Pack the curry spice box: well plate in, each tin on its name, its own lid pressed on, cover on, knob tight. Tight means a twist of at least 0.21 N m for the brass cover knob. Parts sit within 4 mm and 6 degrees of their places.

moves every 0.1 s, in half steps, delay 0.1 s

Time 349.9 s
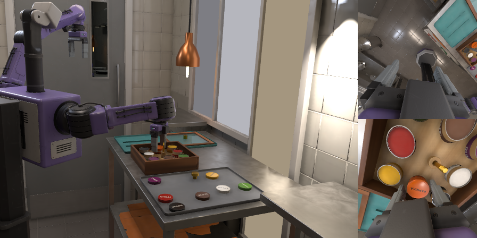C514 R483635641500600500452500413066e488566559 L370530700500600500581500442094e334510633

hold
R501482499
R503462495
R512432487
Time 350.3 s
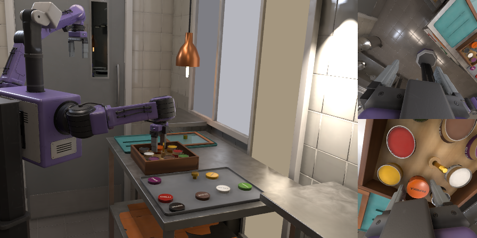C514 R483633641500600500452500412066e488565558 L370530700500600500581500442094e334510633

R526418475
R548416455
R569430436
R586456419
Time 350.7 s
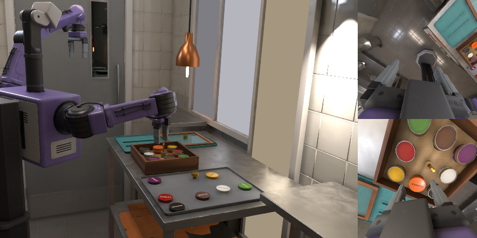C514 R486622638500600500452500412066e489560554 L370530700500600500581500442094e334510633

R592480411
R595500408
R596512410
R595522411
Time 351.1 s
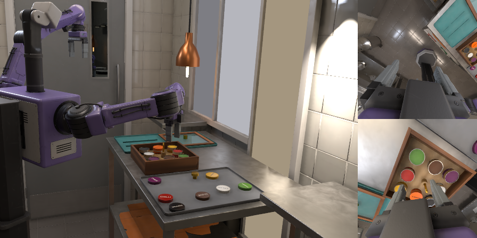C514 R504616621500600500452500413066e492559536 L370530700500600500581500442094e334510633

R593528409
R593532409
R593534409e502526448
R595534411e500530452
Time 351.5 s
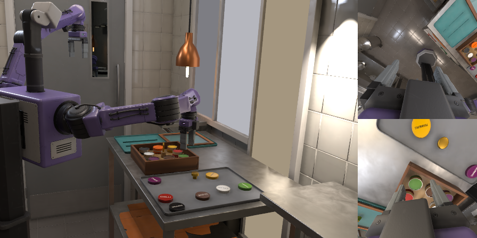C514 R518620608500600500452500412066e492561528 L370530700500600500581500442094e334510633

R592536411e500526460
R589534416
R578534423
R560530441
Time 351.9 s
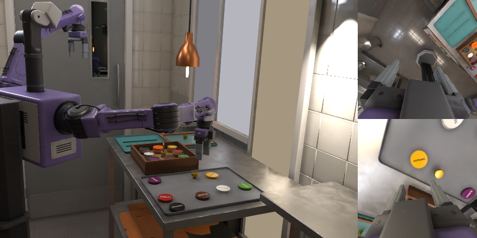C514 R534627592500600500452500413066e492566520 L370530700500600500581500442094e334510633

R539528460
R521522481
R507516493
R501510499
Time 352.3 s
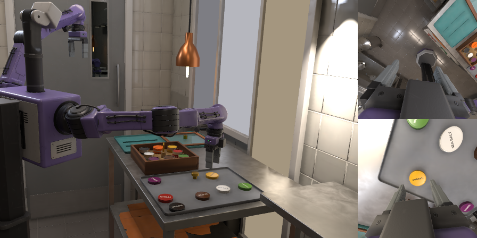C514 R543631584500600500452500413066e492568518 L370530700500600500581500442094e334510633

R500506500
hold
hold
hold
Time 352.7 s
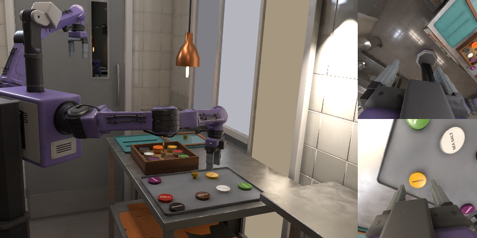C514 R543633584500600500452500413066e492568518 L370530700500600500581500442094e334510633

R499514501
R497530500
R497546500
R497550500501500501500
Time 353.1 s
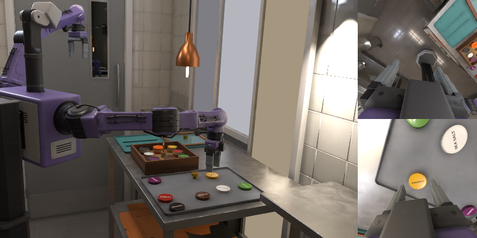C514 R543637584500600500452500412066e492569518 L370530700500600500581500442094e334510633

R497546500
R497532500
R500518500
hold
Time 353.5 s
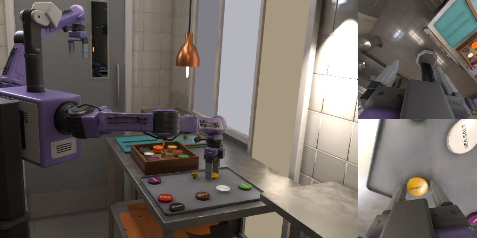C514 R543643584499600500452500412066e493571519 L370530700500600500581500442094e334510633

hold
R499500499500500500479
hold
hold
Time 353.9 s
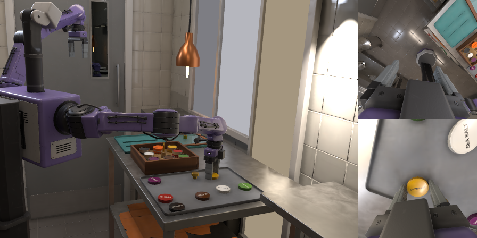C514 R543644584500600500452500412054e493571519 L370530700500600500581500442094e334510633

hold
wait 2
R498480504
R495460510
R483436526
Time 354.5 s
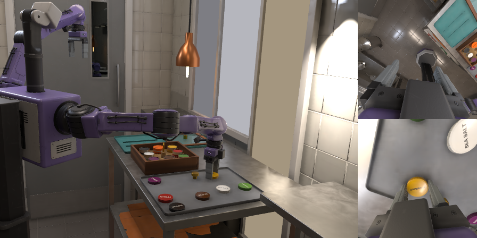C514 R543641584499600500452500413054e493570519 L370530700500600500581500442094e334510633

R469422543500498500500
R452422569
R439430588
R431446603497498500500
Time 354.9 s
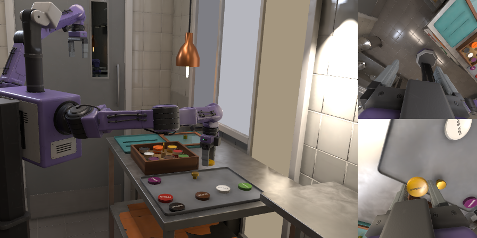C514 R536628594500600500452500412054e493566523 L370530700500600500581500442094e334510633

R428456609499496501500
R425468612500496500500e500484575
R422474611e497490578
R422480611500498500500
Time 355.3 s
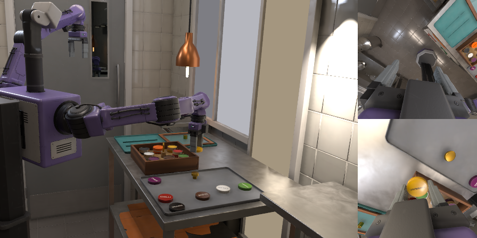C514 R525622611500600499454499411054e493562532 L370530700500600500581500442094e334510633

R424482613
R424488613500496500500
R422490614
R425496609
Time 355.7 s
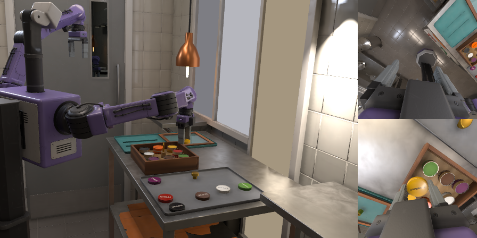C514 R511620630500600499455499411054e490560548 L370530700500600500581500442094e334510633

R433504599
R450514573503498500500
R469524546
R486524520
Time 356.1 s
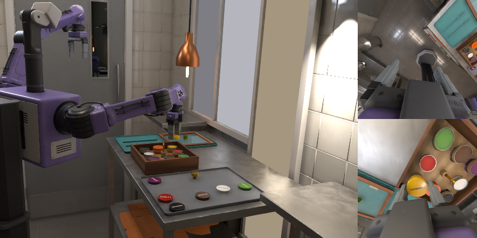C514 R500621646500600499456499410054e485560564 L370530700500600500581500442094e334510633

R495520507
hold
R500506500
hold
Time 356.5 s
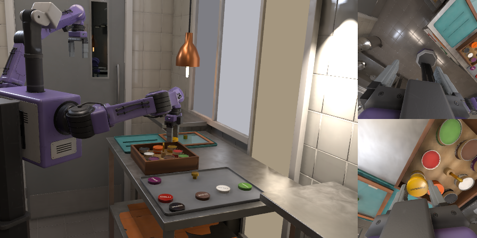C514 R499624648500600500456500410054e484562566 L370530700500600500581500442094e334510633

hold
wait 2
R501506499
R500512500
R499524499
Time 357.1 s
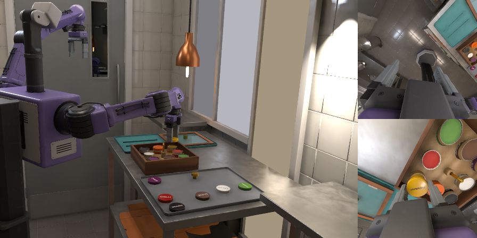C514 R499625648500600500456500410054e484563566 L370530700500600500581500442094e334510633

R499530499
R499532499
R500530500
R500526500
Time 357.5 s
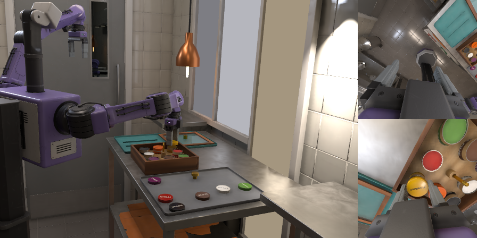C514 R499629648500600500456500410054e485565566 L370530700500600500581500442094e334510633

R500526500
R500524500
R500524500
R500524500
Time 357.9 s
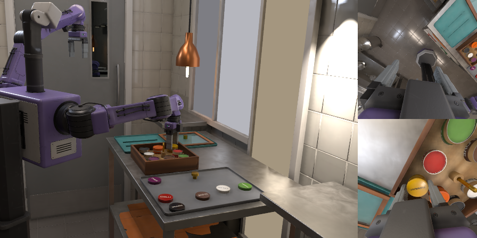C514 R499633648500600500456500410054e485567566 L370530700500600500581500442094e334510633

R500530500
hold
R501528499
hold
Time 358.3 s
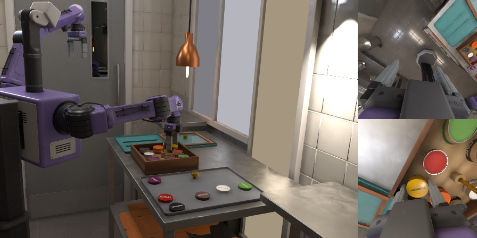C514 R499635648500600501456501410055e485568566 L370530699500600500581500442094e334510633

hold
R501510499
R501502499497500500510
hold
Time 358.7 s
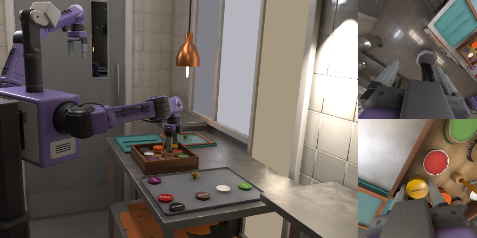C514 R499635648500600501456501410054e485568566 L370530699500600500581500442094e334510633

R501492501500500500500
R500474500
R499458499
R499462499
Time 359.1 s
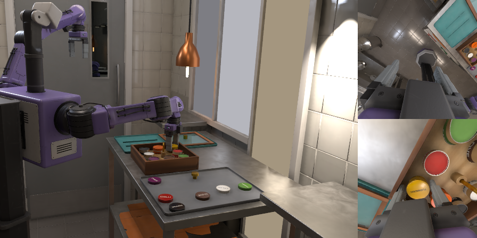C514 R499633648500600500456500410064e485566566 L370530700500600500581500442094e334510633

R500478500
R500492500
hold
hold
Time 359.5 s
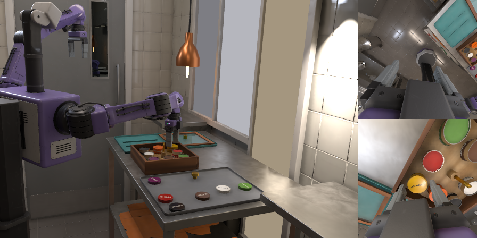C514 R499629648500600500456500410064e485565566 L370530700500600500581500442094e334510633

hold
R500500500500500500468
hold
hold
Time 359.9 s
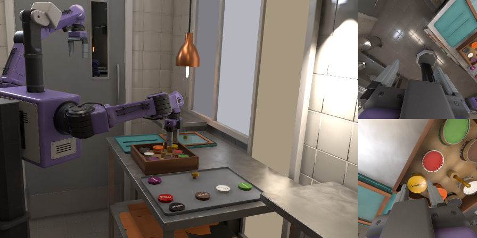C514 R499629648500600500456500410032e484565566 L370530700500600500581500442094e334510633

hold
R500504500
R500510500
R500520500
R500530500
